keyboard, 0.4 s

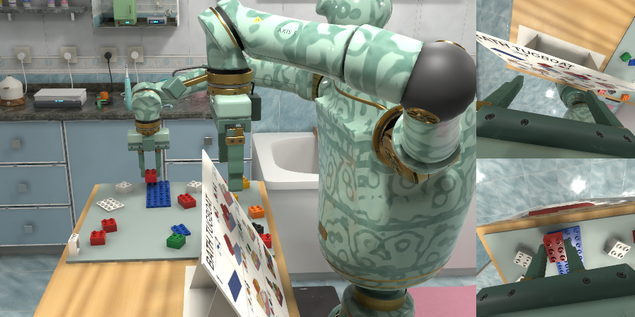R -242 567 1405, 0 100 0, 99 0 15, 30. L -11 305 773, 1 100 0, -15 1 99, 110. Base. Camera 619, 0 35 94, 100 0 0

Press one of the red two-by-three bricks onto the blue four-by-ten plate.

R> f5 w1 x11
